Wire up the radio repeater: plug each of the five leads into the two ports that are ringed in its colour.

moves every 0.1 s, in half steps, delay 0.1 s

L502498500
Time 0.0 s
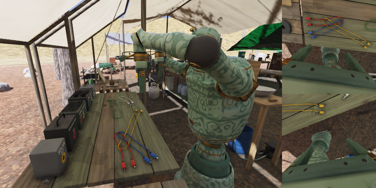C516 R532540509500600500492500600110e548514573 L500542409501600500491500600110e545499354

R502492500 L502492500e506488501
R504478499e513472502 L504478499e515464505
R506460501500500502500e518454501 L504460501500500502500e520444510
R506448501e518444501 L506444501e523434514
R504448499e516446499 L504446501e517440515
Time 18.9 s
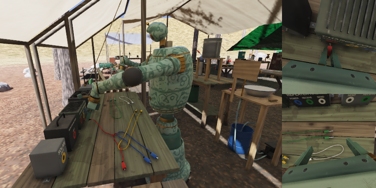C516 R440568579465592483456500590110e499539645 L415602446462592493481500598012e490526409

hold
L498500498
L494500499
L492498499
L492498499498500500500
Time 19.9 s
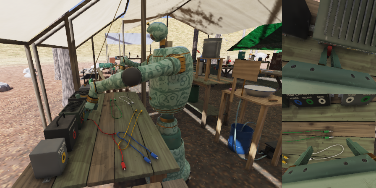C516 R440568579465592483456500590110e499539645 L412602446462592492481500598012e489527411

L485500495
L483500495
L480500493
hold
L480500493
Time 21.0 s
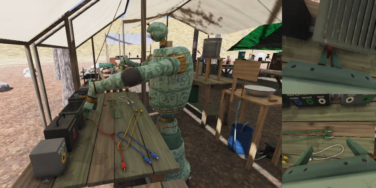C516 R440568579465592483456500590110e499539645 L411602445462592492481501598012e488527411

hold
hold
L504498501500500500518
hold
L502498500
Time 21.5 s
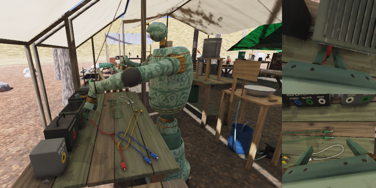C516 R440568579465592483456500590110e499539645 L411602446462592492481500598030e489527411

hold
L502496500
L510476500
L524456496500496500500e510466480
L548444475500482500500
L569448446500466500500
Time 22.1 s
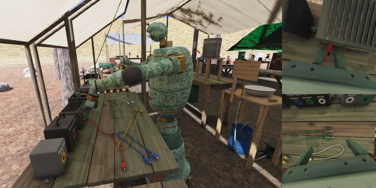C516 R440568579465592483456500590110e499539645 L414597445462592492480500598030e490524409

L579470422500454500500
L582496405500444498500
L581510398502440498500
L583510397502440498500
L583510397500440498500
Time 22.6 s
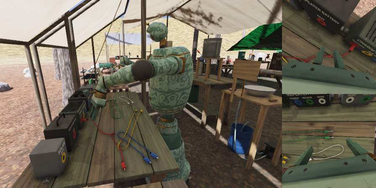C516 R440568579465592483456500590110e499539645 L432591426468592478443500582030e504517395

L585510399500440498500
L585512399500440500500e567494465
L585510397500440500500e568494469
L583510399500440498500
L582510404500442498500
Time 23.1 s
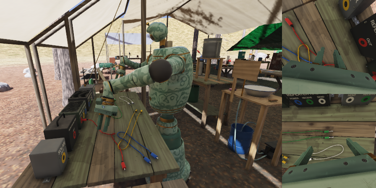C516 R440568579465592483456500590110e499539645 L453594399483592465409499542030e521516385

L583510401500442500500
L584510405500442500500
L584510405500442498500
L579510410500444498500
L560506430500456500500
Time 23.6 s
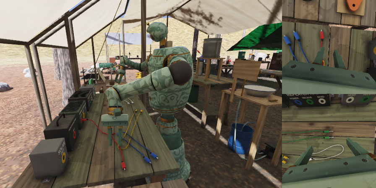C516 R440568579465592483456500590110e499539645 L475596374504592462400500490030e538518380

L540504454500472500500
L520500478498486500500
hold
hold
hold
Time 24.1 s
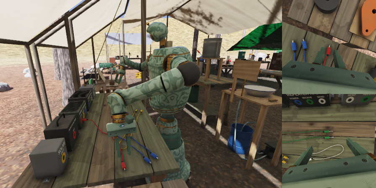C516 R440568579465592483456500590110e499539645 L484597362513592463406500467030e544518379

L500500500
hold
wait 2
L498512502502498498500
L494528503
L492540503500496500500
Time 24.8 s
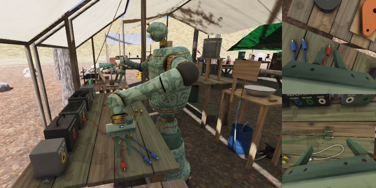C516 R440568579465592483456500590110e499539645 L483600363514592464406501466030e541519379

L494542503e472504503
L498540502500498500500e478504504
L498532500
L502526500
L502516500
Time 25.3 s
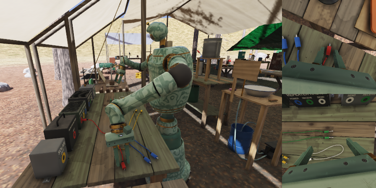C516 R440568579465592483456500590110e499539645 L483609363515592464407501464030e537520380

L500506500
hold
hold
L500498500500500500469
hold
hold
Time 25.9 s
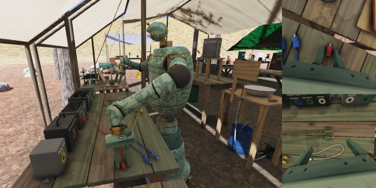C516 R440568579465592483456500590110e499539645 L482611363515592464406501465013e536521380

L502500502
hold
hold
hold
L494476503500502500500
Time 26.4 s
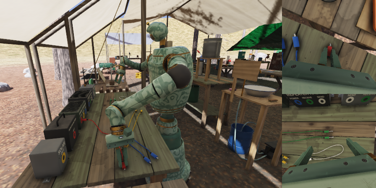C516 R440568579465592483456500590110e499539645 L483611363514592464406501465012e536521380

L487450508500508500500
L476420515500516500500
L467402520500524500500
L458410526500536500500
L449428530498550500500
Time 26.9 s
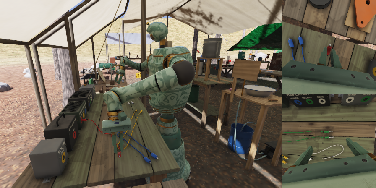C516 R440568579465592483456500590110e499539645 L476591368507592462402500482006e539517380

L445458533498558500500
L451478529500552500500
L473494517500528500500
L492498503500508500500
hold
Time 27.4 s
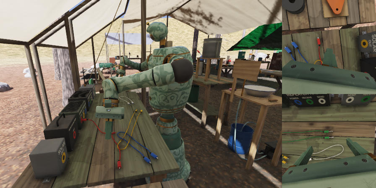C516 R440568579465592483456500590110e499539645 L466586373494592461401500515000e538516380

hold
L502500500500498500510
L513512492500488500509
L527524481500476500515
L543540468500460500500
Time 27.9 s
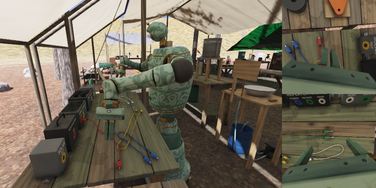C516 R440568579465592483456500590110e499539645 L469588371498592461400500507022e538516380

L552550462500450500508
L545544469500456500500
L531528478500468500500
L516514489500484500500
hold
